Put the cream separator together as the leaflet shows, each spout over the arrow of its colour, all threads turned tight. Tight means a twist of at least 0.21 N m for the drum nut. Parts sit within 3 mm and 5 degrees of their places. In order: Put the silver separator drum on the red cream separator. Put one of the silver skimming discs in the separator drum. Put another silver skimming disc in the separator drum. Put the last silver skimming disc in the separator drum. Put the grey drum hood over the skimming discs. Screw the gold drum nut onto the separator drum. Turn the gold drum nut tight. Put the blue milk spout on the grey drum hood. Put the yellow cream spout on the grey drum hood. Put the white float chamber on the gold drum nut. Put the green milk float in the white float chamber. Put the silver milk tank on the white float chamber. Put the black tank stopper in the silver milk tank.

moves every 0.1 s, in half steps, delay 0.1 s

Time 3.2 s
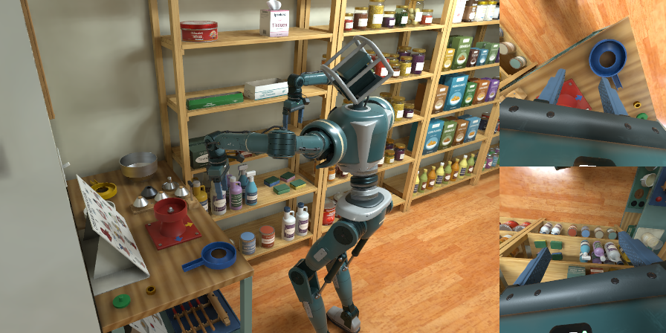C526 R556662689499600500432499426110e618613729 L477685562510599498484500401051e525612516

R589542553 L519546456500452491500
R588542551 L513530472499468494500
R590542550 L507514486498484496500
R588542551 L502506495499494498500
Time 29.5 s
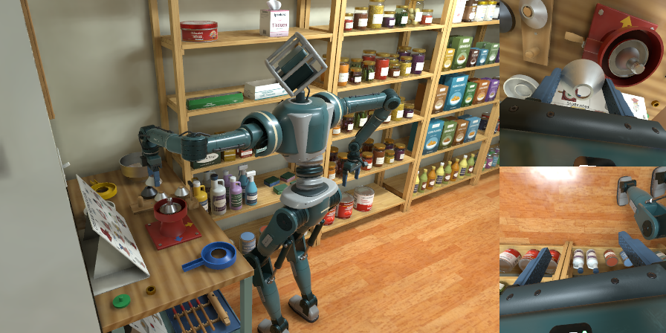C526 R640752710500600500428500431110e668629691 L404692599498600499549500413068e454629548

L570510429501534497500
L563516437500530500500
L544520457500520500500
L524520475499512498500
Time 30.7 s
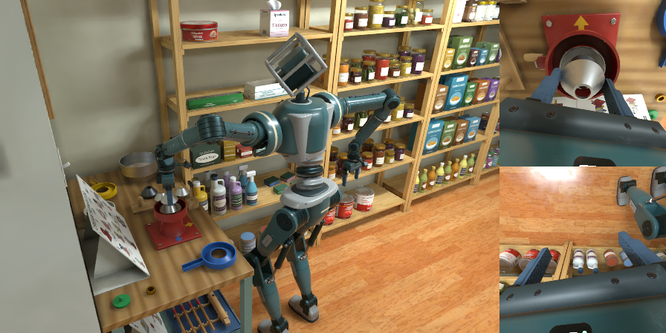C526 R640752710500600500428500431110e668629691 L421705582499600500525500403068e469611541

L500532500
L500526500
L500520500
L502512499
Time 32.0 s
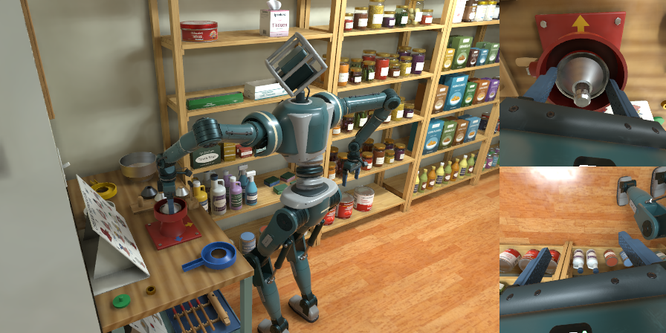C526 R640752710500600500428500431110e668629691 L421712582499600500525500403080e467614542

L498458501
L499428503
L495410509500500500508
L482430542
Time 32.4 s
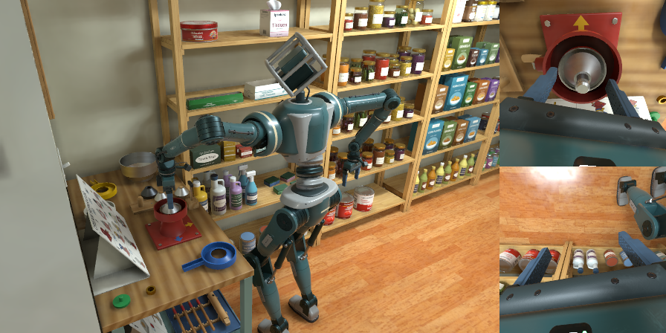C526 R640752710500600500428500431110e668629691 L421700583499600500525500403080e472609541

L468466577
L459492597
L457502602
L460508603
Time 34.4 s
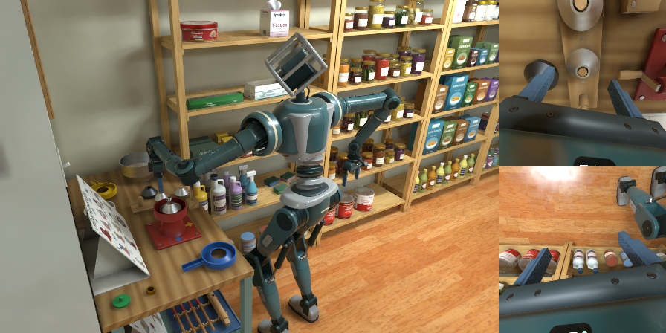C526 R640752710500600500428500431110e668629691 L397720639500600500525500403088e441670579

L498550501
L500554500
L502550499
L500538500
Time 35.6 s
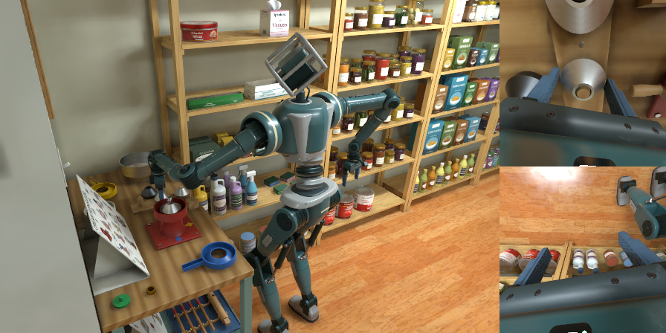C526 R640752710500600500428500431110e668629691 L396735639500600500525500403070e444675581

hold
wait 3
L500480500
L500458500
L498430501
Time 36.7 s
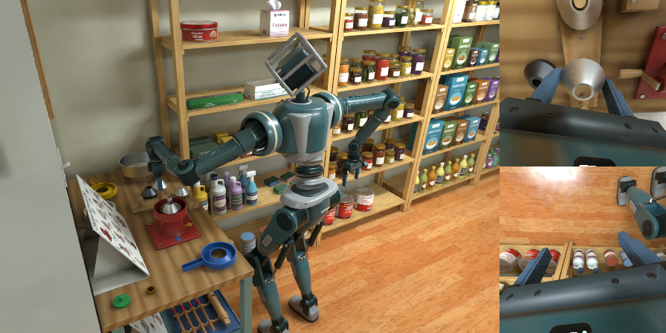C526 R640752710500600500428500431110e668629691 L396716639499600500525500403068e441669579

L516412455
L525428435
L532448418
L536468408501498497500
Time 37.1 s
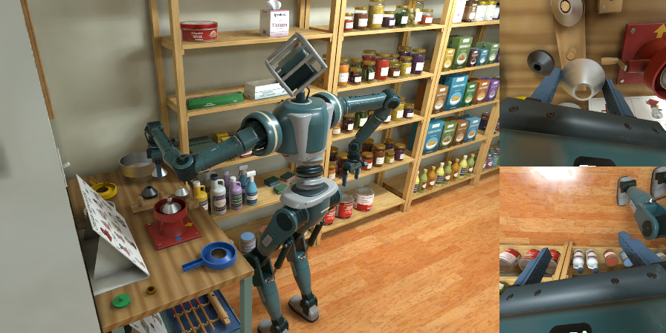C526 R640752710500600500428500431110e668629691 L401696628499600500524500403068e443656564

L538482402
L538492402500500500500e562338415
L540496402
L540500402
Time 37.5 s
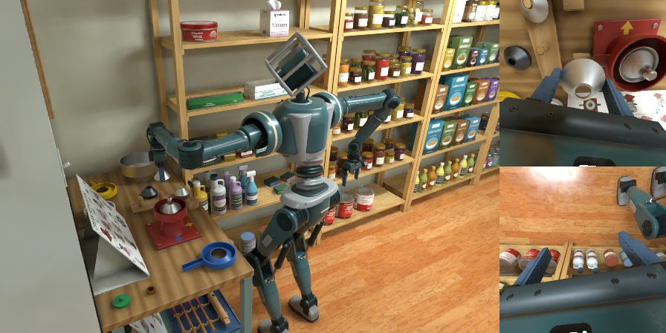C526 R640752710500600500428500431110e668629691 L409692610499600499524499403068e452634549

L540504402
L535506410
L531510421
L523514445
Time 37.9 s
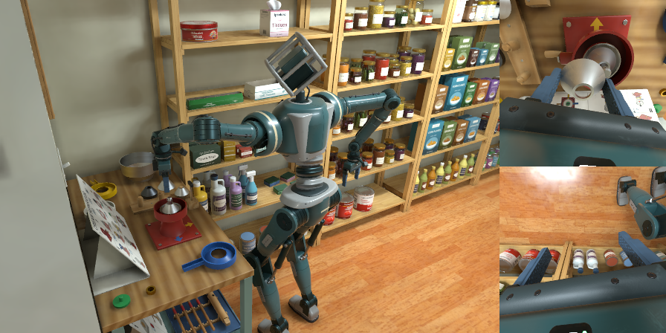C526 R640752710500600500428500431110e668629691 L418693588499600500525500403068e470609541

L512516470
L504512489
hold
hold
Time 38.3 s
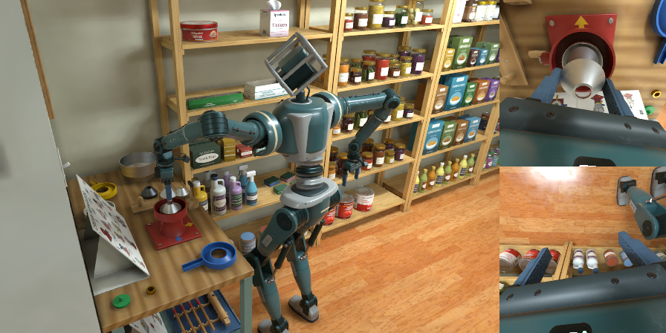C526 R640752710500600500428500431110e668629691 L420696582500600500525500403068e472607541

hold
L503518501
L503538501
L501548502
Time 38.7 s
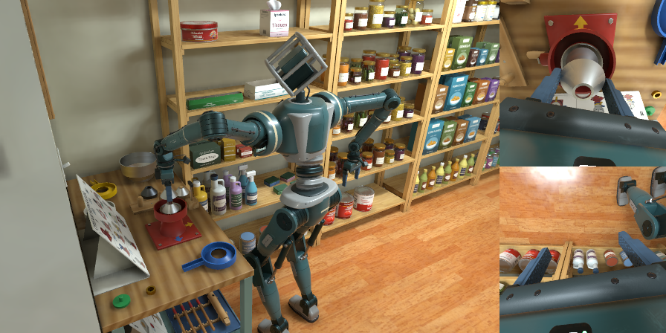C526 R640752710500600500428500431110e668629691 L421700582500600500525500403068e471609541

L500546500
L500540500
L500534500
L500528500
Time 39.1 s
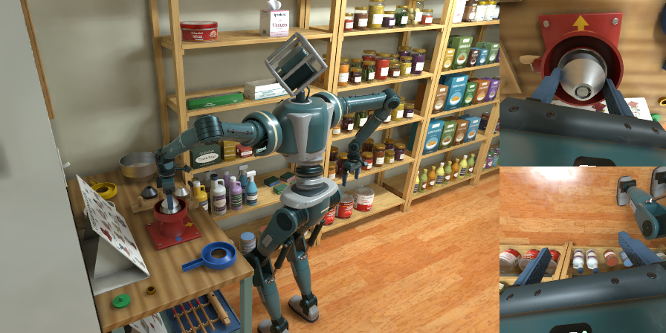C526 R640752710500600500428500431110e668629691 L420708582500600500525500403068e468611542

L502522499
L502514499
hold
hold
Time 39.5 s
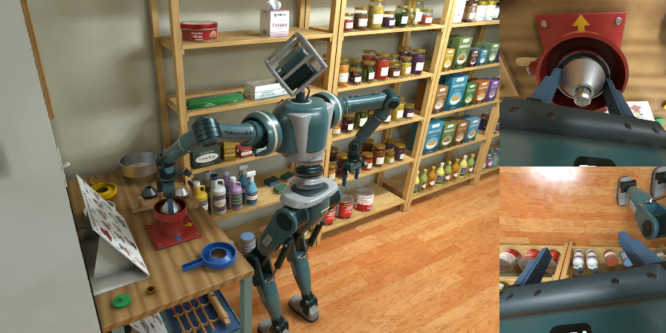C526 R640752710500600500428500431110e668629691 L420712582499600500525500403068e466613542

L502502499499502498512
hold
L501502502
hold
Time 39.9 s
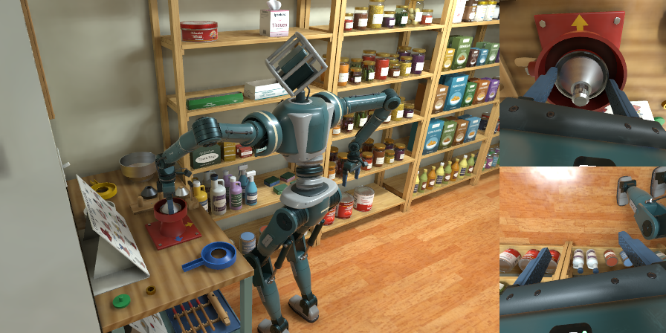C526 R640752710500600500428500431110e668629691 L421712582500600500525500403080e466613542

L499492503500500500500
L499474503
L499446503
L501416502
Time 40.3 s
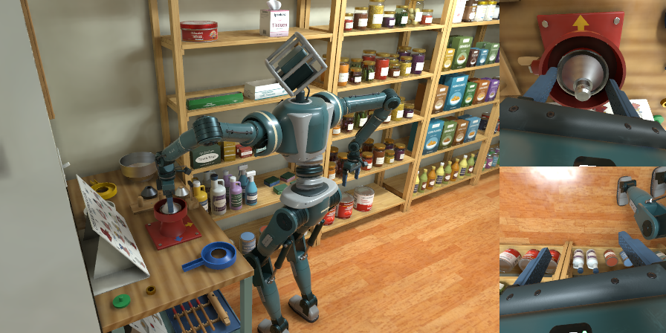C526 R640752710500600500428500431110e668629691 L420708582500600500524500403080e467612542

L500418522500504500508
L498448561500512500500
L496482590500518500500
L498502603499522498500
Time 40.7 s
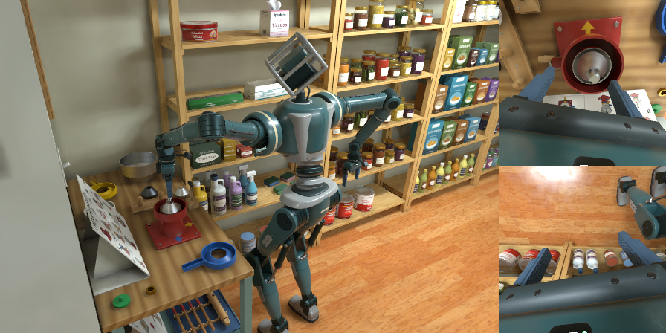C526 R641752710500600500428500431110e668629691 L420694591499600500519500402088e470609542

L498510607502522499500
L498512607502522499500
L498510609500522500500
L498512609500522500500
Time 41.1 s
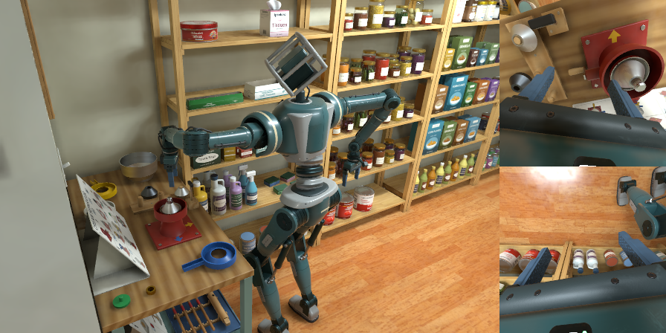C526 R640752710500600500428500431110e668629691 L420696613500600500502500400088e456625547

L498516607500522500500
L499520606500522500500e457630602
L501530606500524500500
L502544598500524500500
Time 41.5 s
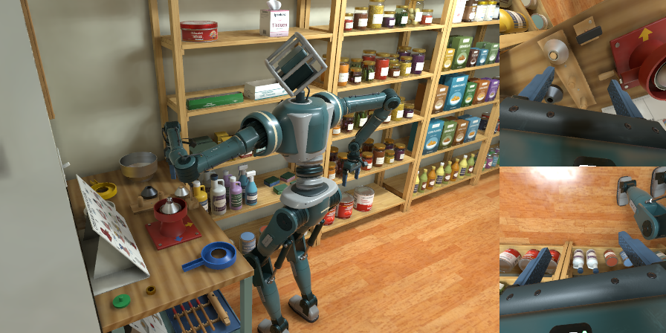C526 R640752710500600500428500431110e668629691 L419699636500600500486500401088e444658564

L502562579500518500500
L499574554501512502500
L501570530501508502500
L502550513
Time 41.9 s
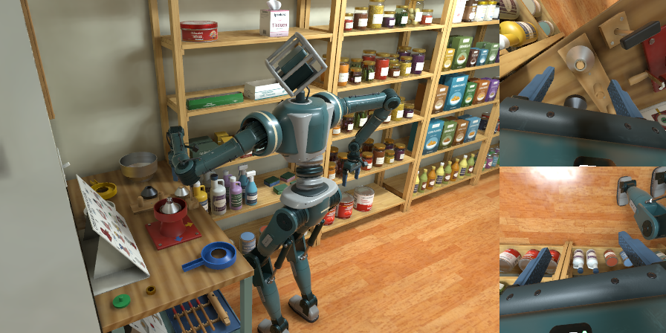C526 R640752710500600500428500431110e668629691 L419712651500600499474499403088e441670580

L501530502
hold
hold
hold
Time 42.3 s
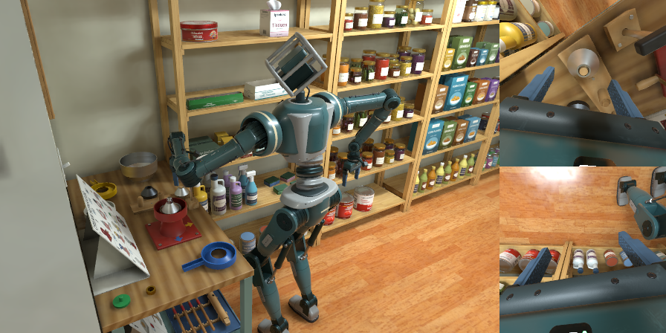C526 R640752710500600500428500431110e668629691 L419718651500600500473500404088e442673581

L499514498502502499500
L498528496
L498542496
L499550498
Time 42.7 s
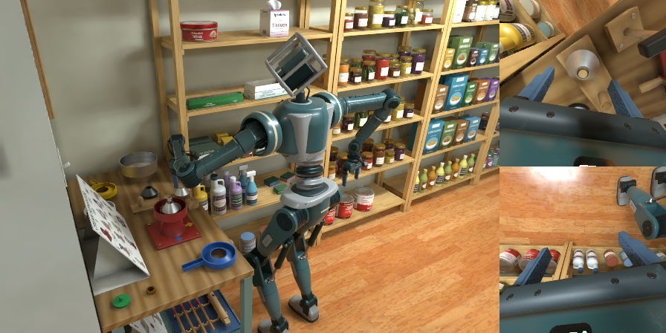C526 R640752710500600500428500431110e668629691 L419722651500600500473500404088e443674581

L501554497
L502550499
L500538500
L500524500
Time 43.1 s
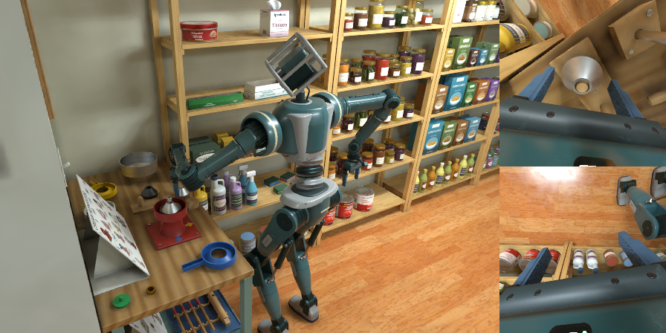C526 R640752710500600500428500431110e668629691 L419733651500600500473500404088e445678581

L500512500
hold
hold
L500500500500500500469
hold
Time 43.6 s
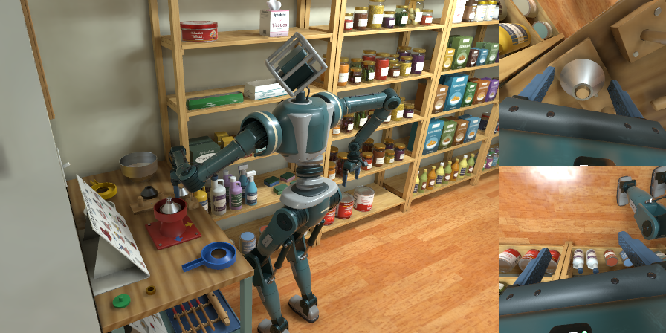C526 R640752710500600500428500431110e668629691 L419735651500600500473500404088e445678581

hold
hold
hold
hold
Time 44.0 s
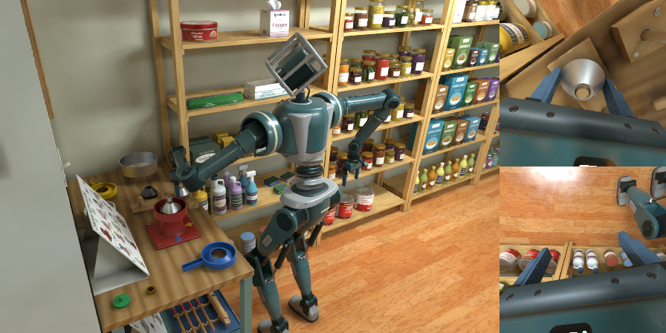C526 R640752710500600500428500431110e668629691 L419735651500600500473500404069e445678581

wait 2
L500480500
L499454498
L499422494
L498402487
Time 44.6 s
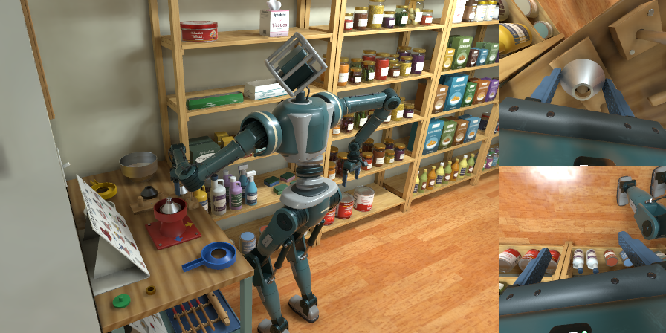C526 R640752710500600500428500431110e668629691 L419728651500600500473500404069e444675580

L499392474
L498394463
L500398453
L500402445e496430449
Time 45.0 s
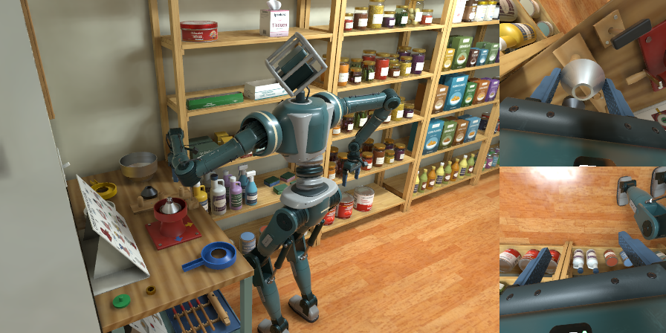C526 R640752710500600500428500431110e668629691 L419706644500600501472500404069e442666574

L501412431e504416434
L499426419501498497500
L499446405
L501464395
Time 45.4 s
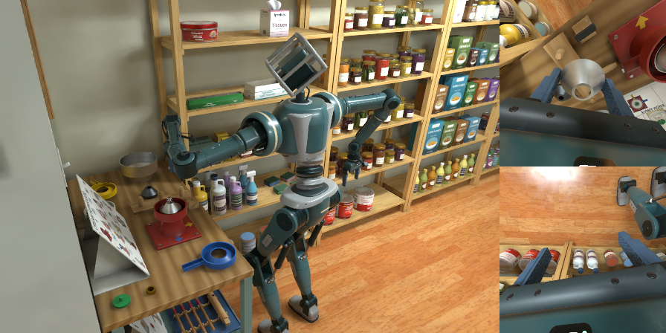C526 R640752710500600500428500431110e668629691 L419690631500600501473501404069e443652562

L502482391
L502498388e584360434
L502512386e585390451
L501522389
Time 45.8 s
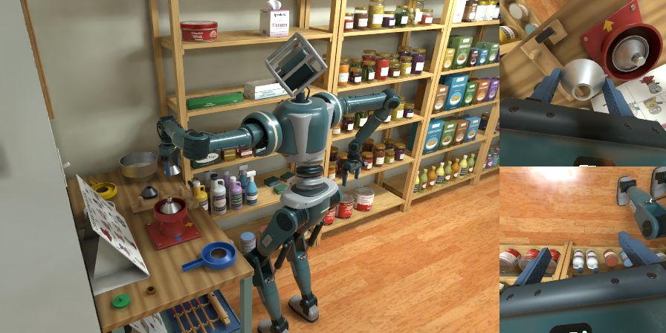C526 R640752710500600500428500431110e668629691 L420686609501600500473501404069e458624545

L502532397
L502536411
L501532436
L500522462
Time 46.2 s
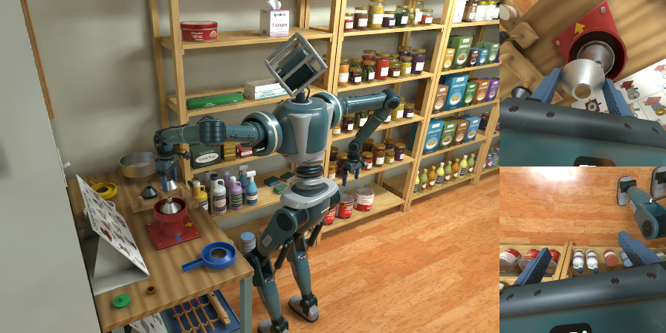C526 R640752710500600500428500431110e668629691 L420693585501600501473501404069e473611539

L501512484
hold
hold
hold
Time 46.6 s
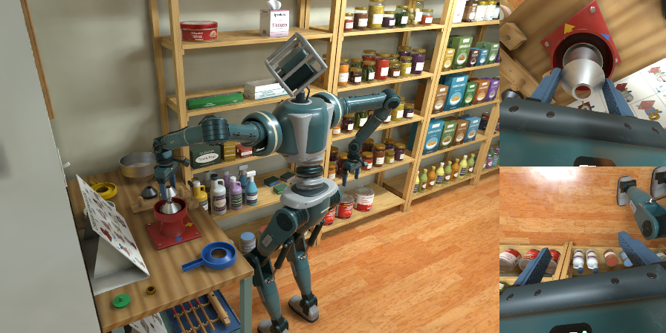C526 R640752710500600500428500431110e668629691 L420695582501600501473501404069e473611539

L502514499500502500500
L502530499
L502540499
L502544499
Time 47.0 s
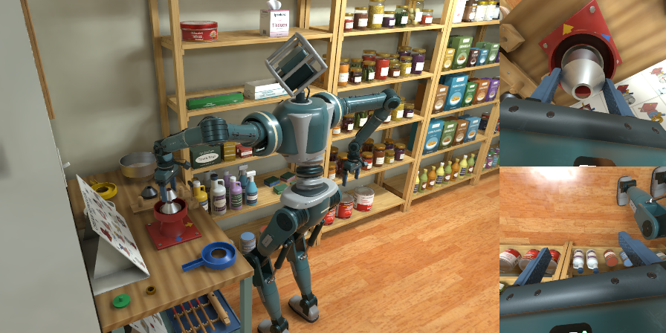C526 R640752710500600500428500431110e668629691 L421700582501600501472501404069e472612539

L500538500
L500532500
L502528499
L502526499
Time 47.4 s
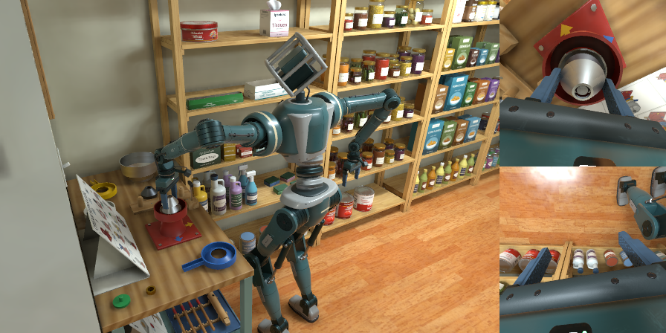C526 R640752710500600500428500431110e668629691 L421707582501600501472501404069e469614540

L500522500
L500518500
L500512500
hold
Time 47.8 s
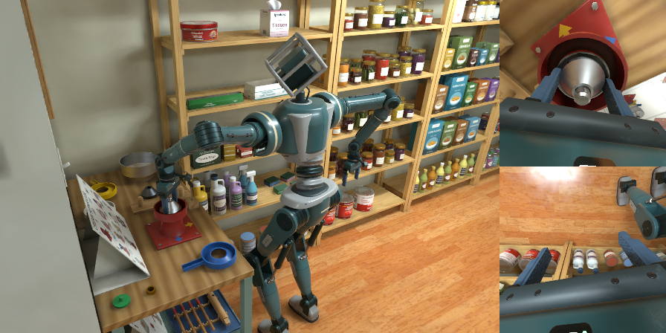C526 R640752710500600500428500431110e668629691 L421712582501600501473501404069e467616540

hold
hold
L500500500500500500511
hold
hold
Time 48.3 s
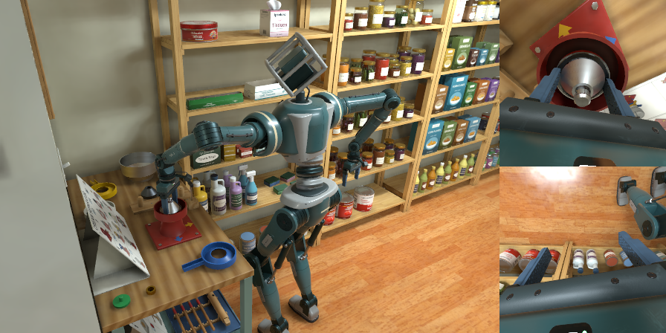C526 R640752710500600500428500431110e668629691 L421712582501600501473501404075e467616540

hold
L500488500
L500468500
L498440501
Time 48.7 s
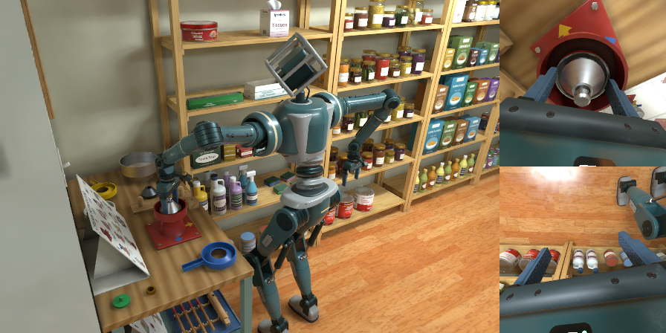C526 R640752710500600500428500431110e668629691 L421710582501600501473501404080e468615540

L497412504
L481424520500502500520
L452470549500506500500
L430512573500508500500
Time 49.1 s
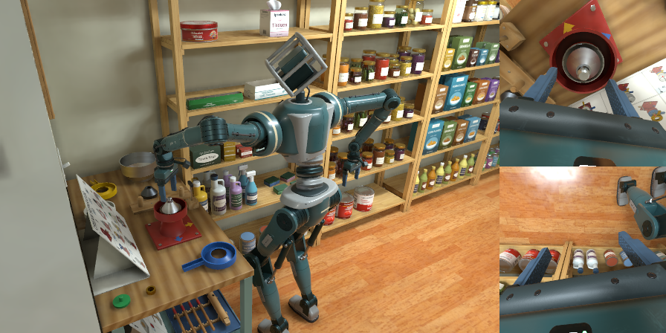C526 R641752710499600500428500431110e668629691 L418695585500600501471501404088e468614540

L423530581499508498500
L425532580500508500500
L428532581500508500500
L428530583501508502500
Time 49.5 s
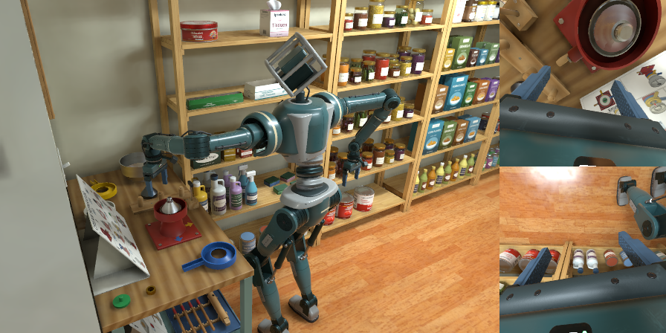C526 R640752710500600500428500431110e668629691 L402700601501600501465501406100e451637550

L430530586499510503500e444610588
L434526591499510503500
L442522596499510503500
L450518601498510501500
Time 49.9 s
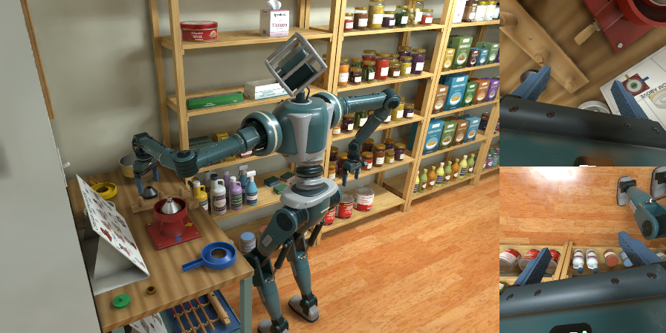C526 R640752710500600500428500431110e668629691 L389705617501600501460501408100e442654565

L459514606499510503500
L469512608499510503500
L479514610499510503500
L485526600499510503500
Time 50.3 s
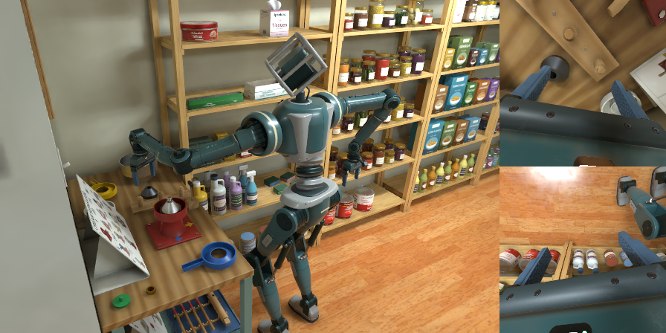C526 R640752710500600500428500431110e668629691 L379709642501600500453501412100e435662596

L489548580500508504500
L491556551500506504500
L494548525
L496528506
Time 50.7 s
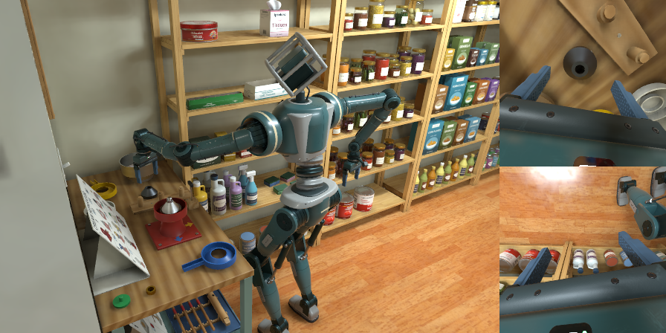C526 R640752710500600500428500431110e668629691 L378718656501600500449500414100e436663609

L498512501
hold
L500500500
hold
